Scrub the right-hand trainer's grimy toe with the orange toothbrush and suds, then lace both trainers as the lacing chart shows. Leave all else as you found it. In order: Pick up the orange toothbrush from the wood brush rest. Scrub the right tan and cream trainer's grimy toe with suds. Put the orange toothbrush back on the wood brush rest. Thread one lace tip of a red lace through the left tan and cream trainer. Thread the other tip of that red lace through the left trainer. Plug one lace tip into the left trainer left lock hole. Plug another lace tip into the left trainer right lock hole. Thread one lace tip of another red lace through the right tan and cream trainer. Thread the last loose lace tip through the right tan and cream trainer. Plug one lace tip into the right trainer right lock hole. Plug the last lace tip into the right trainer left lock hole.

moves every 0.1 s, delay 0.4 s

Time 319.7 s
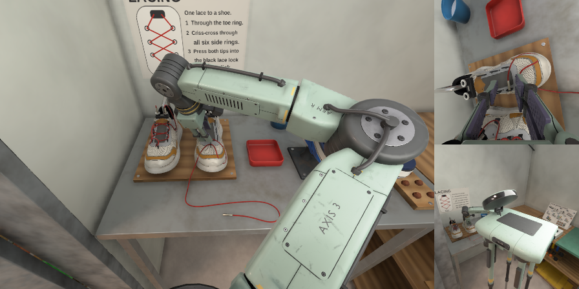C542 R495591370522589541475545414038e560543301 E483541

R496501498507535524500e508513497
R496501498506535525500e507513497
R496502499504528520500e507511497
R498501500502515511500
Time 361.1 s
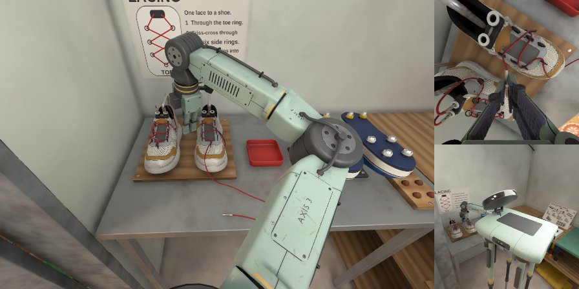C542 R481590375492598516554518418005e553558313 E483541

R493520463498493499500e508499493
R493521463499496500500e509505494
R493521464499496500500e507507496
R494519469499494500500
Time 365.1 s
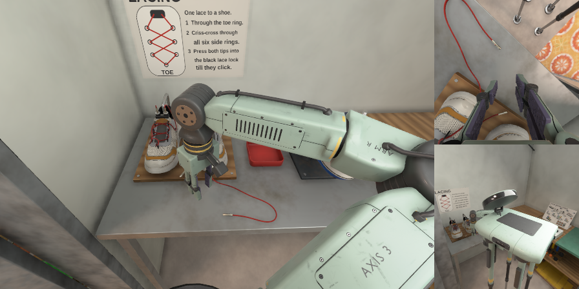C542 R494605327499600500420500439036e573546284 E483541

R515505492499545500500e508501482
R515505492499545500500e508505483
R516505493500545500500e506498479
R516504493500545500500e506500480
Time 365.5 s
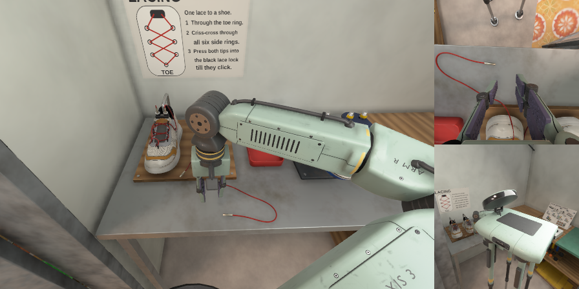C542 R501607324500600501400500502036e577547276 E483541

R515504493500545500500e507505482
R515505494500545500500
R516505493500545500500e503497479
R514508493500542500500e506507483
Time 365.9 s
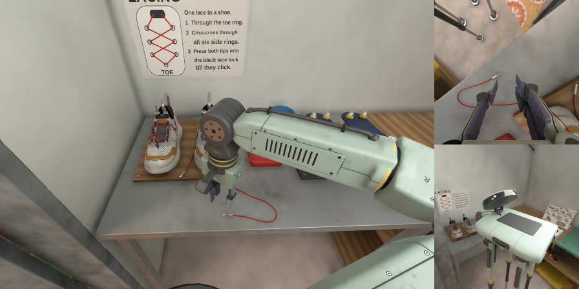C542 R508609320500600500423500563036e580546268 E483541

R512517494500535500500e505510488
R508519496499523500500
R504511498500511499500
R500502500500503500500
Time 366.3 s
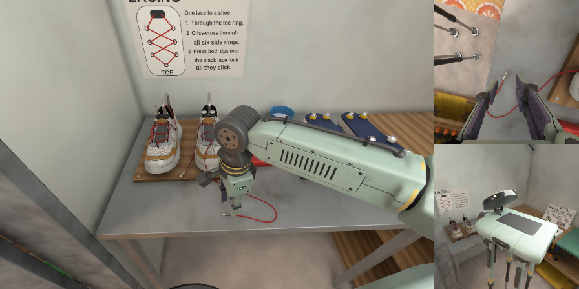C542 R514611318500600500470500596036e583546259 E483541

hold
hold
R499506500500499500479
R498511501
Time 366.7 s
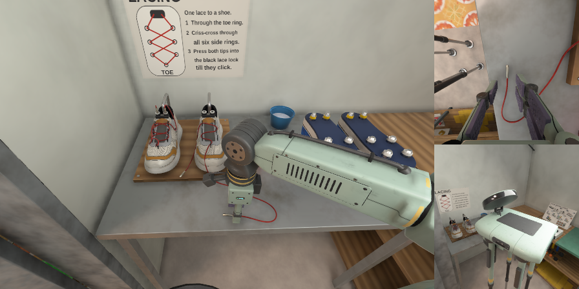C542 R517617316500600500507500600036e584549256 E483541

R498512501500499500500
R499509501500499500470
R500505500
hold
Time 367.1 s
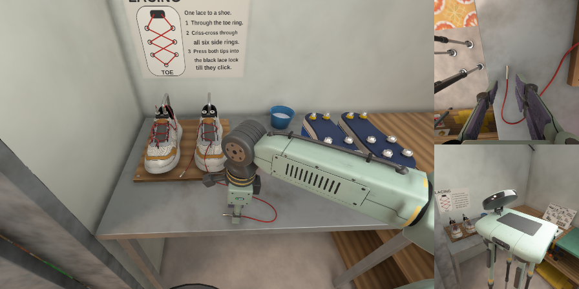C542 R517618316500600500507500600033e584549256 E483541

hold
hold
hold
hold
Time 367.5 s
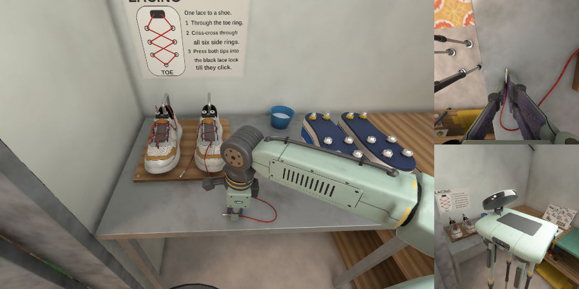C542 R517621317500600500506500600006e584551258 E483541

hold
R496484501500498500500
R491466503501494500500
R485454504503488501500
R480452505505481503500e495489506
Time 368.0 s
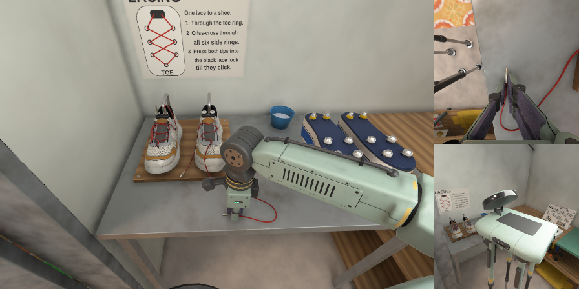C542 R517621317500600500506500600005e584551257 E483541

R475450505507474503500
R471448506509470503500
R467448506511467503500
R466449507512465501500
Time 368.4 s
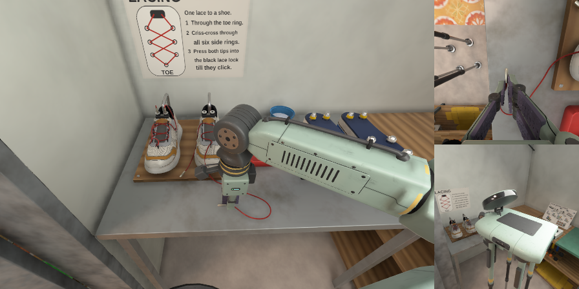C542 R512607318498600503493497600005e583548259 E483541

R463455506512462499500e487494532
R460464505511459497500e483493537
R457472504511457494500e478494543
R459481504510458493500e475495543
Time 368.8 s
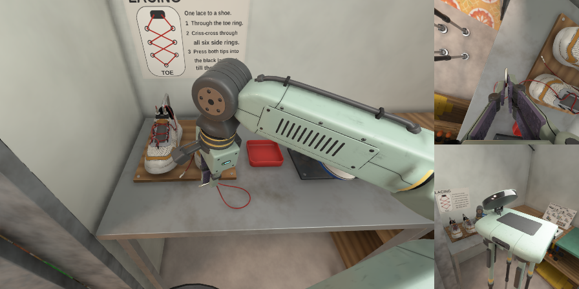C542 R499585320491598515451482585005e581546265 E483541

R460487505509457491500e473497543
R468494507507458490500e474500538
R484509515503460489500e481513533
R501524523499461488500e488525528
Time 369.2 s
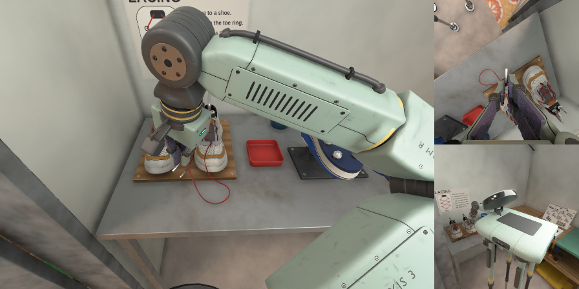C542 R482570322485596524411476539005e574543280 E483541

R515535529495465488500e498520513
R524539532493468488500e503512503
R528538535494467490500e505508498
R527533539497465494500e505511499
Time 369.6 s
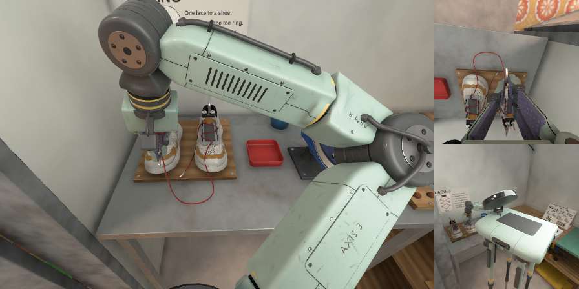C542 R472569326486596522402489485005e564544297 E483541

R523519544505463498500e508509495
R518505547513461503500e511515493
R516495548520462506500e514523491
R516493547523465507500
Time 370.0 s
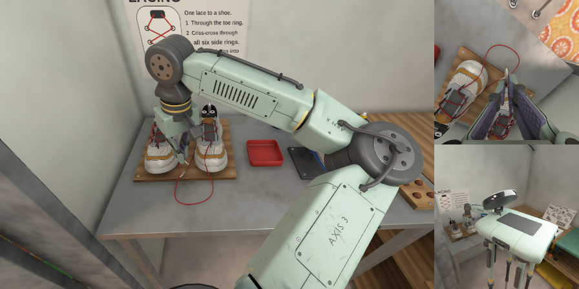C542 R482587342494600506425500434005e564551301 E483541

R519498538522474507500
R521505525518486507500e519543481
R515509516512494506500e513537486
R506511510506498503500e506522495
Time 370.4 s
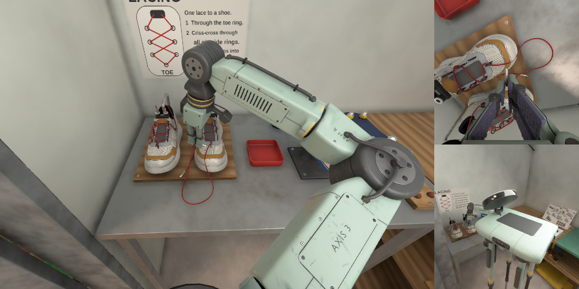C542 R489590359486598516465511407005e567558299 E483541

R500507504
R500504501
hold
hold
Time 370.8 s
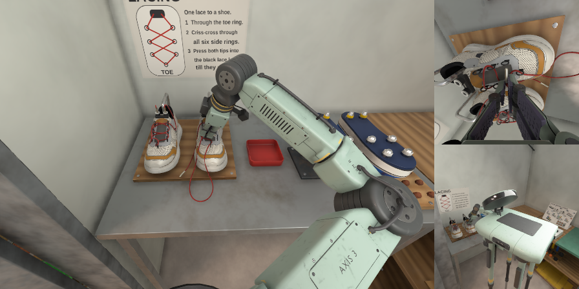C542 R496592372469588535488533406005e574575293 E483541

R503501500
R506502500
R507502500
R506502500500500500510
R504501500500500500504
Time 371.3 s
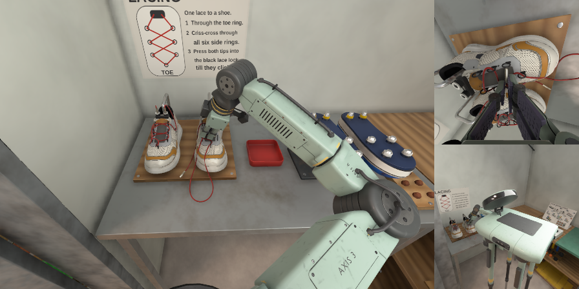C542 R496593372470588536488534407005e574576293 E483541

R502499500501499499540
R503492497503494496538
R506487494505487492500
R507491495509477487500e503491495
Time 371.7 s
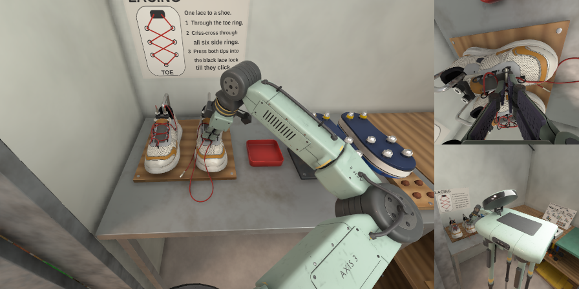C542 R499594372470588536488534407006e575578291 E483541

R505497497512469482500e502494497
R504501498513465479500e500494499
R504502498512464478500e501494498
R505502498511464478500e501492497
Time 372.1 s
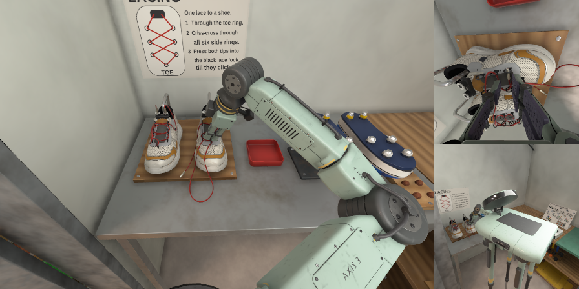C542 R500592371471588537496537407022e576576290 E483541

R504501499511464477500
R504501499510465477500
R504501498509465477500
R504501498508465476500e501490497
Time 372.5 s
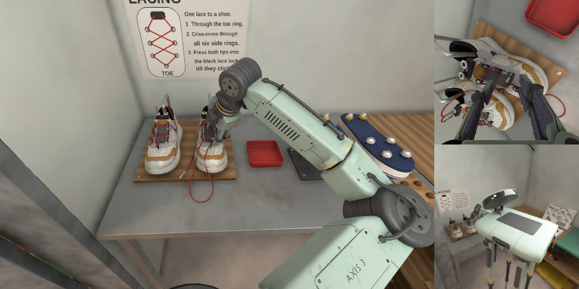C542 R503592370478589540553546429049e577574289 E483541

R504501499507467477500e501487496
R502500499504480486500e501492497
R501501499501492495500
hold
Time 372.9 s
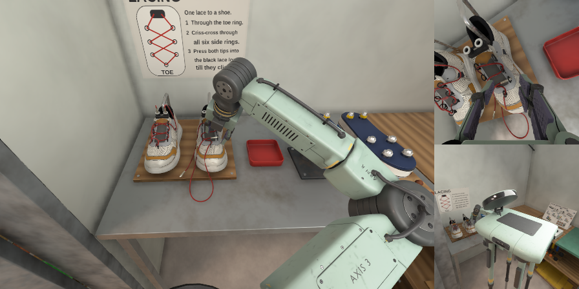C542 R504591369486589544593527475049e577571288 E483541

R500500500500500500500
hold
R499504503
R497510506
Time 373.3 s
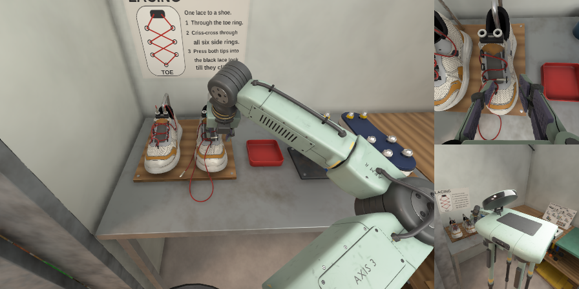C542 R505592369491588547600506507049e577567287 E483541

R497513507
R498511506
R501507504500500501500
R504503502500499502500
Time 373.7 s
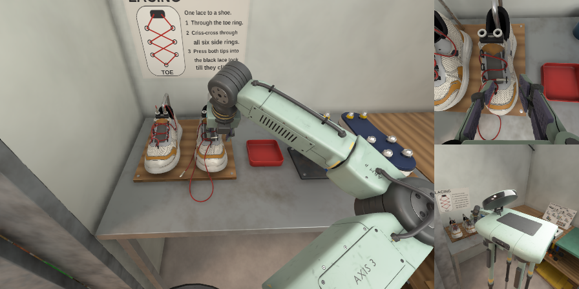C542 R505592369491588547600506507049e577568287 E483541

R507501501500499502500
R508501501
R507500501500502497500
R507498500500504492500
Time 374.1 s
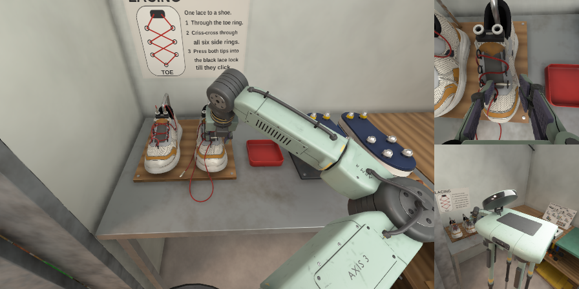C542 R505597372491588546600507507049e577570288 E483541

R505492496500503494500
R502484491500499502500
R501484491500497505500
hold
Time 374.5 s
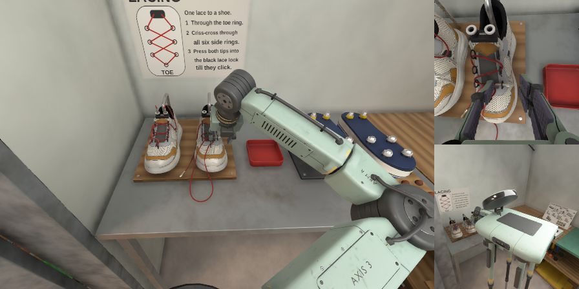C542 R507597372490588546599507507049e578572287 E483541

R499499500
hold
R500500500500500500473
R501500499500509506500e502500496
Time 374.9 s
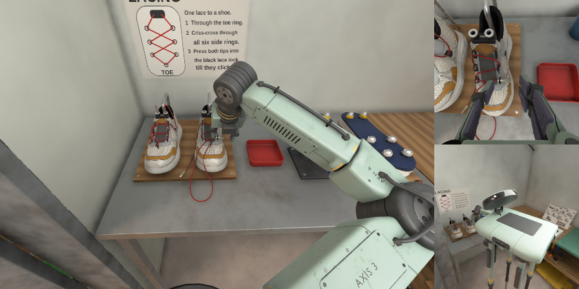C542 R509592369492588547600506507049e578569285 E483541

R502501499500522515500
R503502500499529520500
R503502500498532523500
R504501500498532523500e505515491
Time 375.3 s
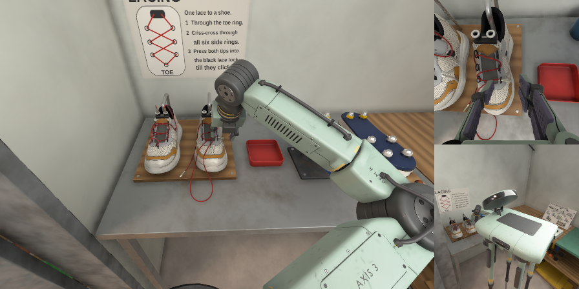C542 R509592369491588547600506507047e578569285 E483541

R504501499498532523500e504515491
R503501499497530523500e503518493
R503502500497530524500
R504502500496531525500e502518492
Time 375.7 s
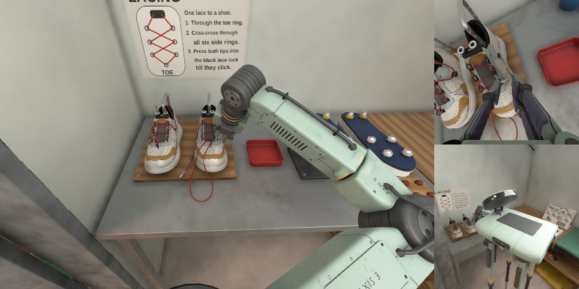C542 R509592369487586549593528476022e580574283 E483541

R503500500495530525500e502516492
R502501499496521518500
R501501500498509508500
R500500500500503502500
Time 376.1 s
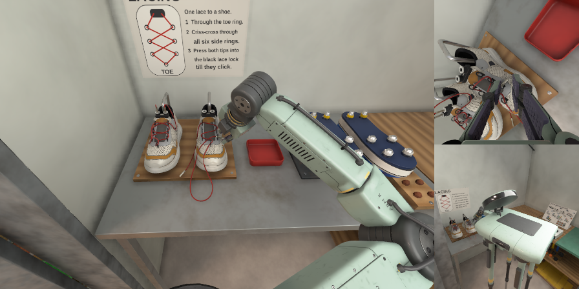C542 R511592369481582554551555434022e582581279 E483541

R500500500
hold
hold
R499501502496497497500
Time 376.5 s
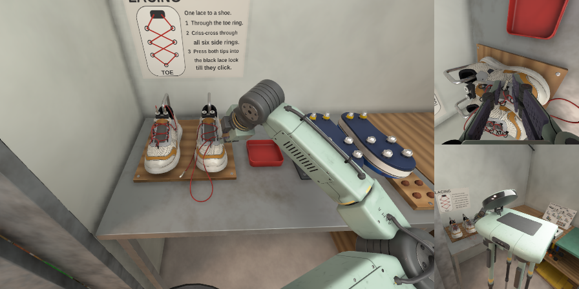C542 R512593368477579556513560421022e582587277 E483541

R498503505491492493500
R497504507487489490500
R497504508486488490500
R497504508486488490500
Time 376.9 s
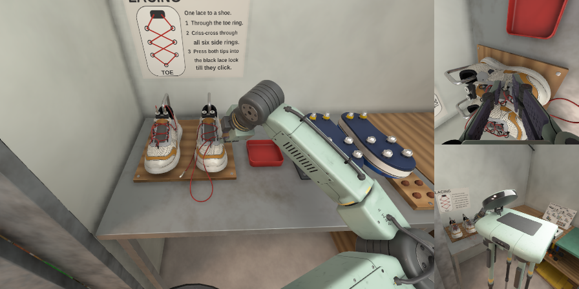C542 R512593369477579557512560421022e582587277 E483541

R497504507486488491500
R497505506489491494500
R498509505495496497479e493495510
R499509502e500500500
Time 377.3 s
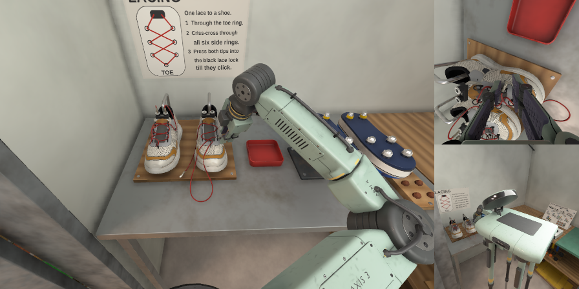C542 R511595371481590539531544416022e578578287 E483541

hold
hold
hold
hold
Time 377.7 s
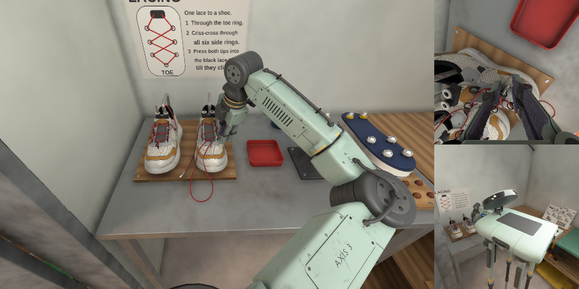C542 R510597374485596523545527415022e572573295 E483541

hold
hold
R502500502
R504499506
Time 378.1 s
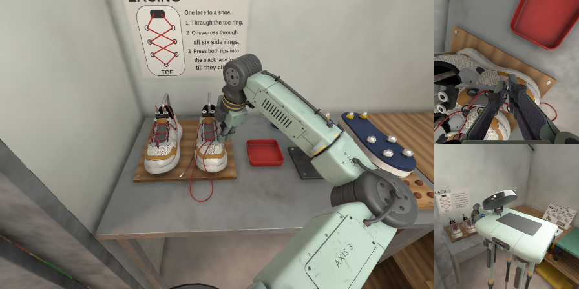C542 R510598374485596524545528415006e572573295 E483541

R504498508
R505498508500503500500
R505498497497518499500
R505497488495535498500e500483498
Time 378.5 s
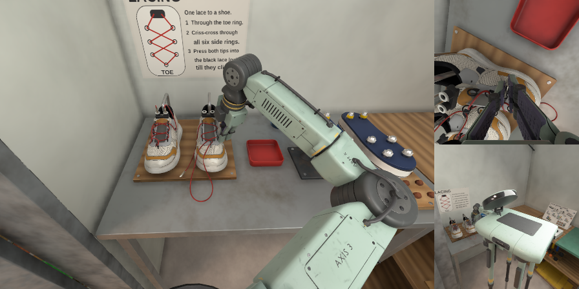C542 R510598375485596524545528415006e572573295 E483541

R505496483495542497500e500478497
R506496482496544497500e500466493
R508498480497544497500e500466491
R510499474498543499500e502466485
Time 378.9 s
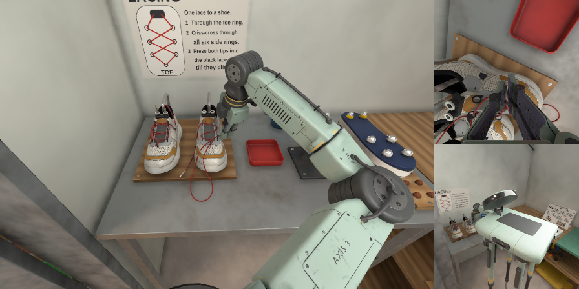C542 R512597376488597523535526410004e571571296 E483541

R513505463496542503500e510475474
R518510453493539508500e518490465
R519514448492533510500e523506460
R519515447492529509500e523512457
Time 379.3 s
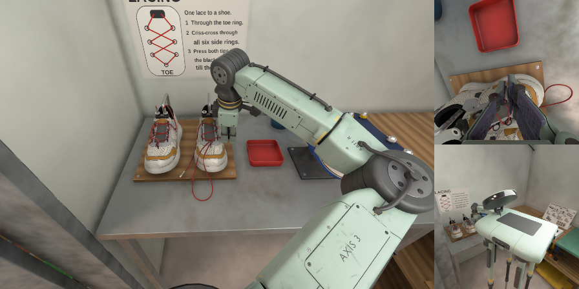C542 R515596368506598519476520405004e572559294 E483541

R517515451493521506500e519512459
R515515455495514504500e516511459
R514514459497509502500e513510460
R514515460498505501500e511512459
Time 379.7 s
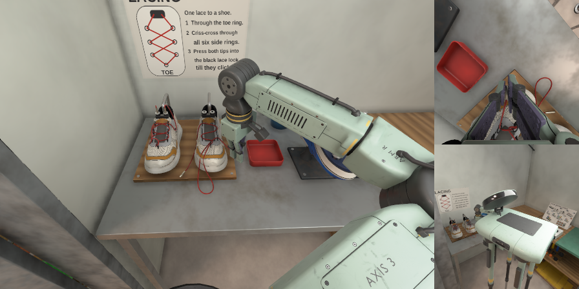C542 R521600350506599508427510433004e578554279 E483541

R514515459499503501500e509514456
R513515460499503501500e507515455
R513515460499503500500e504513454
R511516465499504500500e501512459
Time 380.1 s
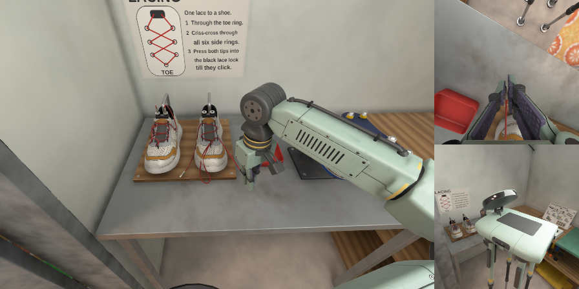C542 R528606330501600501412501452004e585558261 E483541

R501513491499512500500
R490511519499518500500
R488512528499517499500
R490513521501513500500
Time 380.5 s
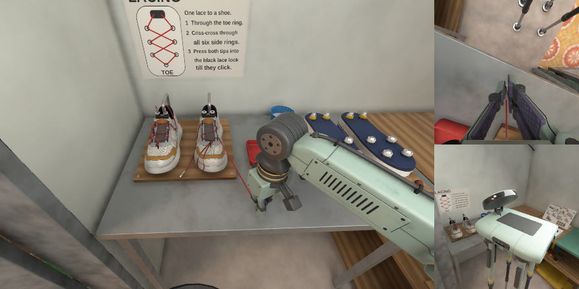C542 R534613313500600501410500456004e589564242 E483541

R495508510502507500500
hold
R500500501500500500500
hold
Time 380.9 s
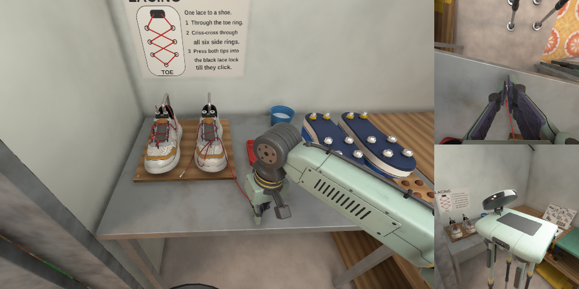C542 R532618314500600499404500473004e588564246 E483541

hold
R500500500500500500510
R500500500500500500506
hold
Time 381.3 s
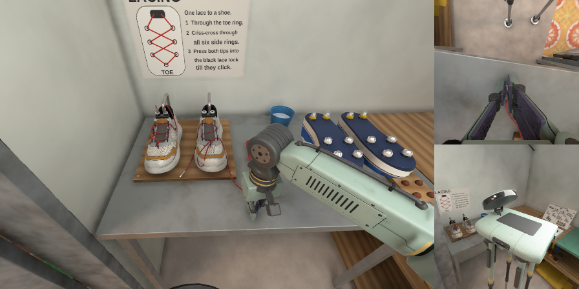C542 R530621318500600500402500482004e588565249 E483541

hold
R500499500500499500524
R500492501500491500500
R500486502500480500500e499496503
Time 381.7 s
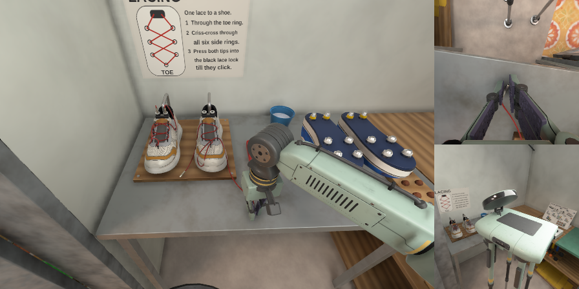C542 R530621318500600500402500482012e588565249 E483541

R499490503500469500500e500500504
R499497504500460500500e500507507
R499500505500456500500e501511507
R499500505500455500500
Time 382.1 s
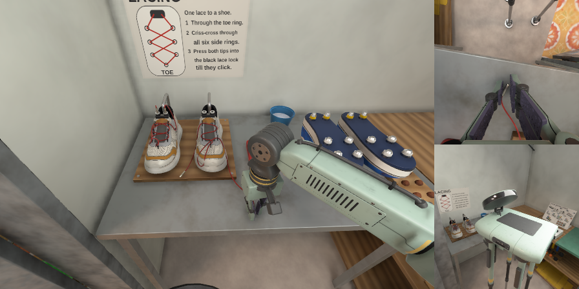C542 R531619318500600500403500477015e588565249 E483541

R499500505500455500500
R499500505500456500500e499500506
R499500504500456500500e499490502
R499500504500455500500e499493503
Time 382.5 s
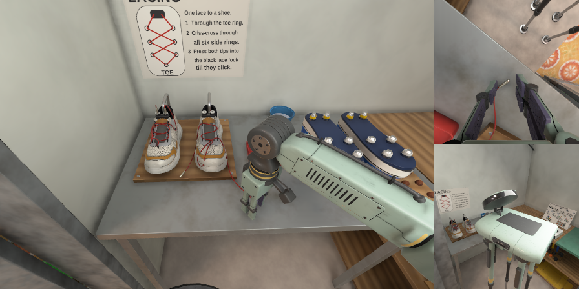C542 R530617320500600500428500430036e588567252 E483541

R499500505500455500500
R500500505500456500500
R499500505500456500500e499495504
R499500504500456500500e499487501
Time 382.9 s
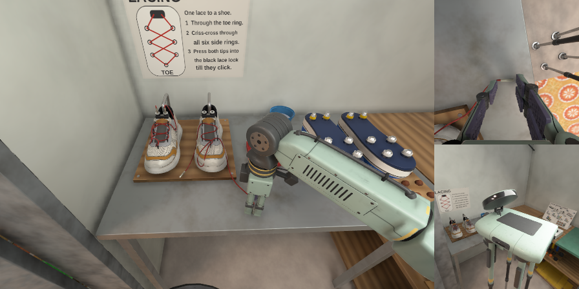C542 R530617322500600500486500401036e588568254 E483541

R499500504501457500500e499498503
R499500504500456500500e500509506
R500500505500455500500e500510506
R499500505500456500500e499494503
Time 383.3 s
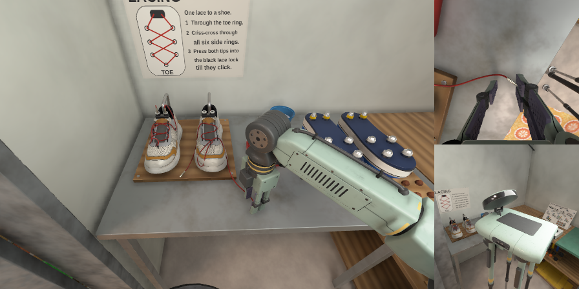C542 R529617324500600500551500414036e588569257 E483541

R499500504500456500500e500490500
R499499504500459500500e500499503
R500500503500474500500e500504503
hold
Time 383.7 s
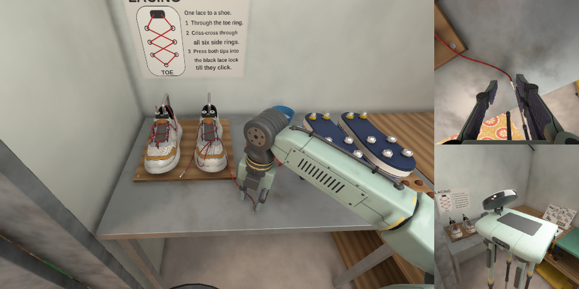C542 R529617326500600500589500455036e588570259 E483541

hold
hold
R502501498500511500479
R505503497500522500500
